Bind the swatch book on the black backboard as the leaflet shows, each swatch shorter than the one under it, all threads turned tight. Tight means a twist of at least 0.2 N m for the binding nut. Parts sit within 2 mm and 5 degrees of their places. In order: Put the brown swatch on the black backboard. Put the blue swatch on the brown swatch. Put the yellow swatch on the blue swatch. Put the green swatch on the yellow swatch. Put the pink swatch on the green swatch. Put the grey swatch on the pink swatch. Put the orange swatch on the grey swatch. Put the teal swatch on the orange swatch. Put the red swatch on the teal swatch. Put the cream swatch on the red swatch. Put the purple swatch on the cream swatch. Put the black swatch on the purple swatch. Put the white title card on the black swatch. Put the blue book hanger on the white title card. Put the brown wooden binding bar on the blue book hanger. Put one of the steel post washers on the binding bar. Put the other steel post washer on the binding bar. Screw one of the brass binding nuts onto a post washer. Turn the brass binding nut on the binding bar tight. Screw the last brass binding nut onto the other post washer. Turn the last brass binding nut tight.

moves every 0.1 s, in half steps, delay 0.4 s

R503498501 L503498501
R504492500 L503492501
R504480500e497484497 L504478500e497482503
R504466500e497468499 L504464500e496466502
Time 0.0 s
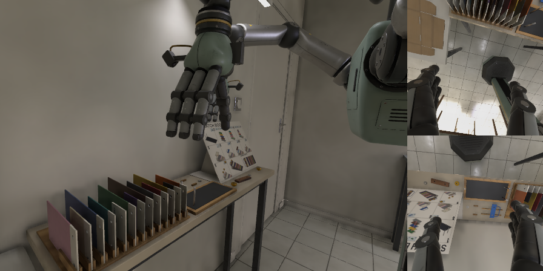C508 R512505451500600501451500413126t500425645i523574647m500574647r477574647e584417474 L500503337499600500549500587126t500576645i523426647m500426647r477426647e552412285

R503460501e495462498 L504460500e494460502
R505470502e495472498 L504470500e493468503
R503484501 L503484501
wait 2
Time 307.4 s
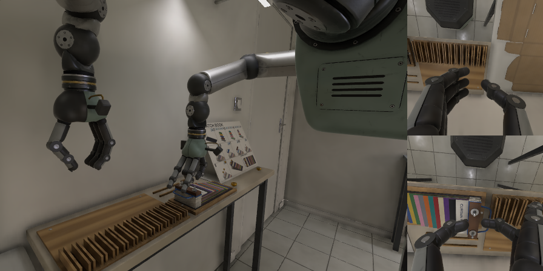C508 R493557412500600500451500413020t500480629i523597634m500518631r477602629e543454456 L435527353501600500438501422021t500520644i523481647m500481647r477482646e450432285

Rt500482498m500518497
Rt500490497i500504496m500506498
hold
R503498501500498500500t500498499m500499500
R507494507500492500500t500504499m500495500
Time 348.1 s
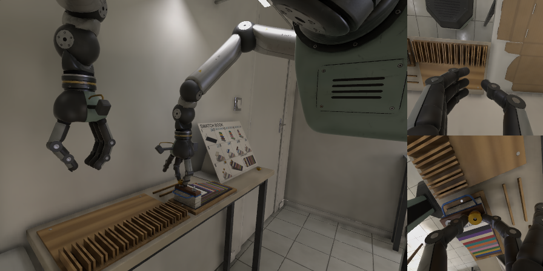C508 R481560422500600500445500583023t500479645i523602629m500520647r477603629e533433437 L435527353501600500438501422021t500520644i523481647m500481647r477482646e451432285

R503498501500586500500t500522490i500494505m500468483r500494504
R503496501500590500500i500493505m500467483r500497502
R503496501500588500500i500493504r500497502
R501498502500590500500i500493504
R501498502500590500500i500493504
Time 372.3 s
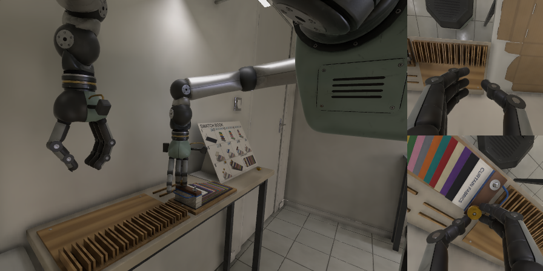C508 R479561421500600500503500400013t500483644i523516646m500514645r477578645e540466453 L435527353501600500438501422021t500520644i523481647m500481647r477482646e451432285

R510496493501396502500t500495501m500505501r500513492e492462491
R508498494498394501500t500499501i500501501m500501501r500511492e494474492
R507498496498394501500r500510492e496480493
R508498497500394500500m500498500r500508494e494482492
R509498499500394500500e492478488
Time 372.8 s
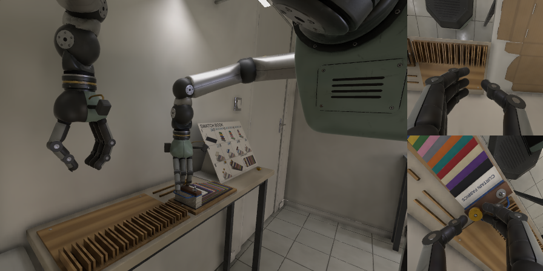C508 R480560421500600500538500408030t500475644i523523646m500523646r477588640e539458453 L435527353501600500438501422021t500520644i523481647m500481647r477482646e451432285

R509498499500400500500e494472487
R506498498498438501500
R504498499498480501500
hold
hold
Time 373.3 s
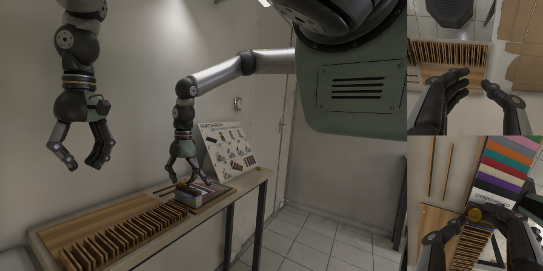C508 R482560420500600500599500483032t500474645i523524647m500524647r477603629e538451451 L435527353501600500438501422021t500520644i523481647m500481647r477482646e451432285

R503502498503500501500t500502500i500497500m500499500
R502506496t500505500i500494500m500495500
Rt500509500i500491499m500492500
Rt500511500i500494499m500489500
Rt500505500i500494500m500495500
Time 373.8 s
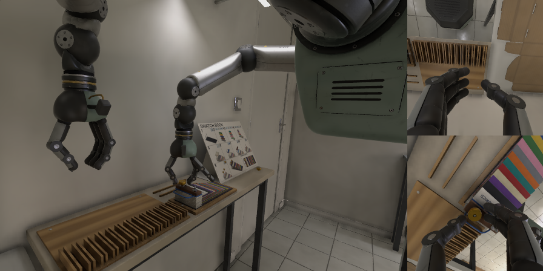C508 R482560420500600499599500511032t500474645i523524647m500524646r477603629e538448450 L435527353501600500438501422021t500520644i523481647m500481647r477482646e451432285

Rt500500499i500495500m500500499
Rt500499499m500501499
Rt500507497i500498498m500494498
R503498501500502500500t500516495i500493497m500487497r500497503
R502498499500512500500t500520492i500489495m500484495r500493506
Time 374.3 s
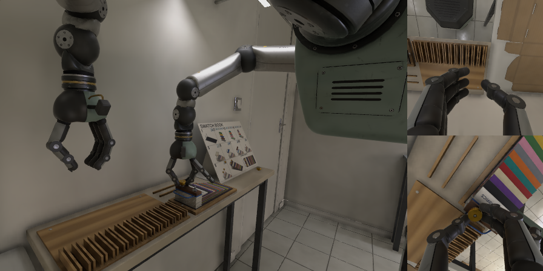C508 R482561419500600500599500511018t500482646i523515647m500518647r477603629e537449449 L435527353501600500438501422021t500520644i523481647m500481647r477482646e451432285

R503498501500522500500r500492506
R503498501500516500500t500517493m500485494r500493506
Rt500518492i500489495m500484494r500494505
R504498502t500520491i500487495m500482493r500493504
Rt500522489i500485493m500481492
R504498502500502500500t500523489m500480492r500497502
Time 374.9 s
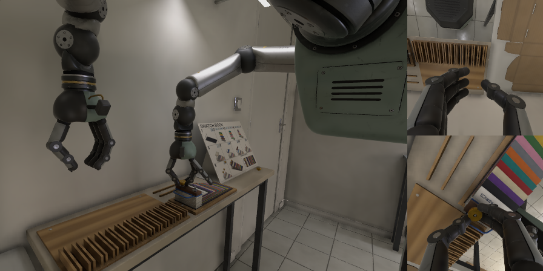C508 R482561419500600500600500502015t500484644i523513646m500516647r477597634e537449449 L435527353501600500438501422021t500520644i523481647m500481647r477482646e451432285

R502498503500510500500
R501498502501518502500
R502498503501514502500
R504498502500506500500
Rt500521491i500487495m500482493
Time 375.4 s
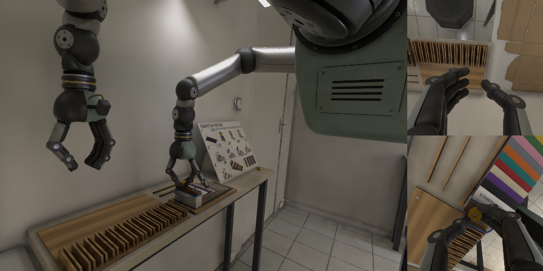C508 R482561419500600500600500500014t500484644i523512645m500516647r477585642e537450449 L435527353501600500438501422021t500520644i523481647m500481647r477482646e451432285

Rt500523489i500485494m500481492
R504498502500504500500
R501498502500522500500
R501498502500536500500
R501498502501528502500
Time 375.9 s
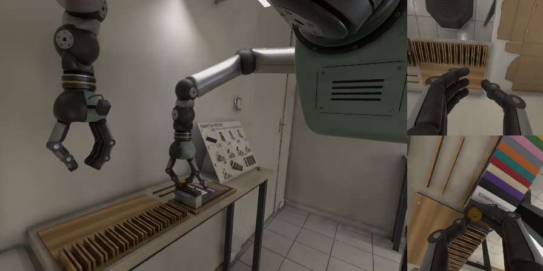C508 R481561419500600500600500491014t500484644i523512645m500516647r477586642e537451450 L435527353501600500438501422021t500520644i523481647m500481647r477482646e451432285

hold
hold
R503498501500508500500
R503498501500514500500
hold
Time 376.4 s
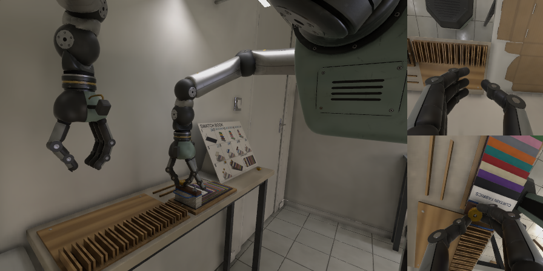C508 R481561419500600500596500473013t500485644i523512645m500516647r477587642e537452450 L435527353501600500438501422021t500520644i523481647m500481647r477482646e451432285

hold
R503498501500518500500
R501498502500530500500
R503498501500522500500
hold
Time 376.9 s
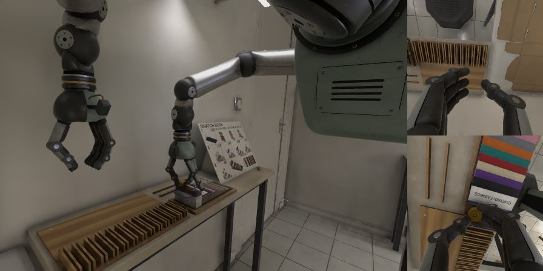C508 R481561419500600501594500467013t500485644i523512645m500516647r477587642e537453450 L435527353501600500438501422021t500520644i523481647m500481647r477482646e451432285

hold
R503498501500518500500
R501498502500530500500
R501498502500522500500
Ri500486494m500480491
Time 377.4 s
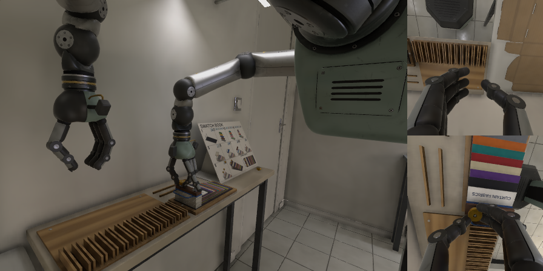C508 R480561420501600501589500454013t500485644i523511645m500516647r477587642e538454451 L435527353501600500438501422021t500520644i523481647m500481647r477482646e451432285

hold
hold
R503498501499518503500
R503498501501530502500
R503498501500522500500
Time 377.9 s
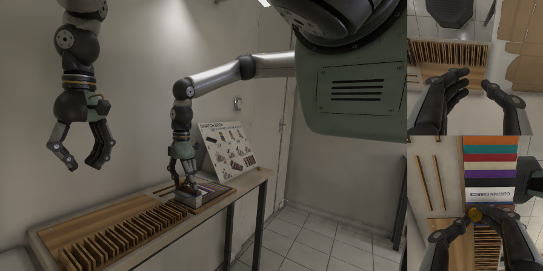C508 R480561420501600500581500442014t500485644i523511645m500516647r477587642e538456451 L435527353501600500438501422021t500520644i523481647m500481647r477482646e451432285

hold
hold
R503498501500512500500
R503498501500520500500
R503498501500514500500
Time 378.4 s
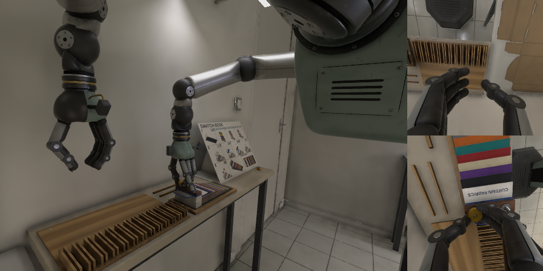C508 R480561420500600500573500431014t500485644i523511645m500516647r477587641e538457451 L435527353501600500438501422021t500520644i523481647m500481647r477482646e451432285

hold
hold
Rt500512495i500493497m500489496r500501499
Rt500501500i500499500m500499500r500501500
Rt500499500i500501500m500501500
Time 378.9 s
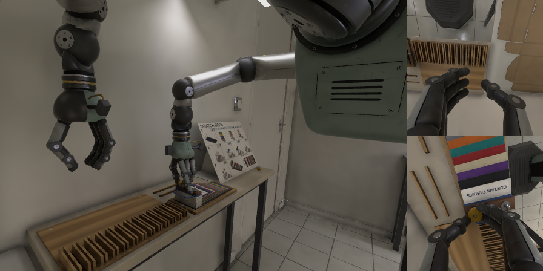C508 R480561420501600500567500425014t500485644i523511645m500516647r477587641e538458452 L435527353501600500438501422021t500520644i523481647m500481647r477482646e451432285

Rr500501499
R502498499t500500499i500501500m500500499
Rt500500499i500501499m500501499
Rt500496499i500504499m500505499r500502499
Rt500492500i500510500m500507500r500508495
Rt500491500i500511501r500512492
Rt500495500i500507501m500503500r500508494
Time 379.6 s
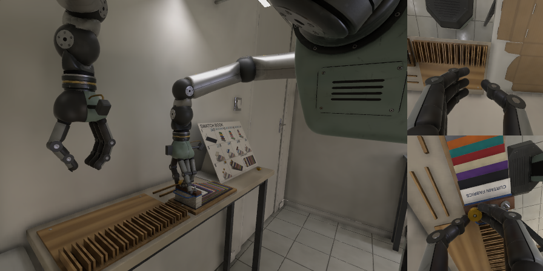C508 R480561420501600500566500425019t500482645i523514646m500518647r477586641e538458452 L435527353501600500438501422021t500520644i523481647m500481647r477482646e451432285

Rt500498500r500505496
Rr500504497
R503490501t500499500i500501500m500501500
R503476501r500504497e499482498
R503466501r500504496e500476500
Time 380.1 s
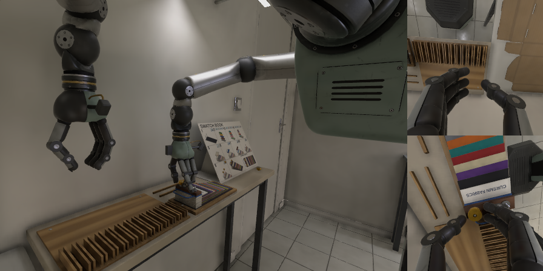C508 R480561420501600500566500425033t500474645i523524646m500524646r477595635e538458452 L435527353501600500438501422021t500520644i523481647m500481647r477482646e451432285

R503464501r500504496e502478503
R504474499
R504488502r500502498
R503496501
hold
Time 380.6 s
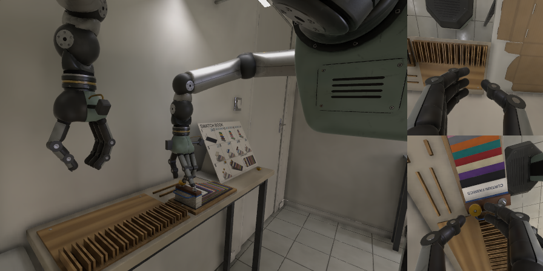C508 R480556420500600500566500425034t500473645i523525646m500525646r477599633e539454452 L435527353501600500438501422021t500520644i523481647m500481647r477482646e451432285

Rr500503498
hold
Ri500501500r500505496
Rt500493503i500512503m500507503r500505495
Rt500478505i500536503m500523504r500503497
Rt500461503i500554496m500537503
